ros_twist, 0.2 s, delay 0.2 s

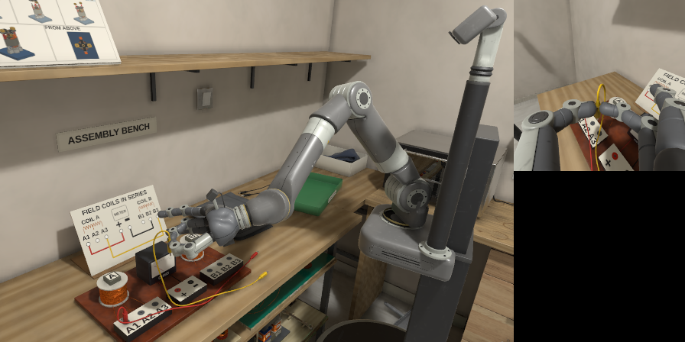R 516 652 239, 70 65 -30, 69 -72 4, 4, tips 0 -17 157, 30 95 176, 0 10 161, -30 94 176. Base. Camera -45 1245 743, 45 -82 -36, -87 -50 5

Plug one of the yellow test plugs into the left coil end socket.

twist: {linear: {x: 0.059, y: 0.038, z: -0.170}, angular: {x: 0.02, y: -0.02, z: -0.26}}
gripper: {position: 0.000}
thumb: {thumb_x: 0.000, thumb_y: 0.000, thumb_z: 0.000}
index: {index_x: 0.000, index_y: 0.000, index_z: 0.000}
middle: {middle_x: 0.000, middle_y: 0.000, middle_z: 0.000}
ring: {ring_x: 0.000, ring_y: 0.000, ring_z: 0.000}
cmd_vel: {linear: {x: 0.000, y: 0.000}, angular: {z: 0.00}}
